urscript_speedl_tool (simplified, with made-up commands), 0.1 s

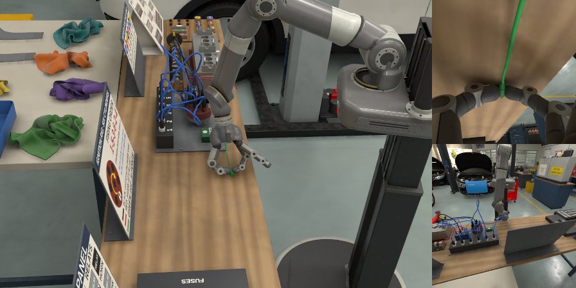R 95 1167 1407, 20 90 -39, 97 -12 21, 6, tips 0 -18 158, 30 123 159, 0 11 160, -30 122 159. Base. Camera 1171, 2 60 80, 100 -3 0

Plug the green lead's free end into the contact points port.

speedl(in_tool([-0.015, 0.003, -0.030, 0.00, 0.00, 0.00]), a=5)
rq_move(255)
set_thumb([0.000, 0.000, 0.000])
set_index([0.000, 0.000, 0.000])
set_middle([0.000, 0.000, 0.000])
set_ring([0.000, -0.029, 0.021])
set_base([0.000, 0.000, 0.00])
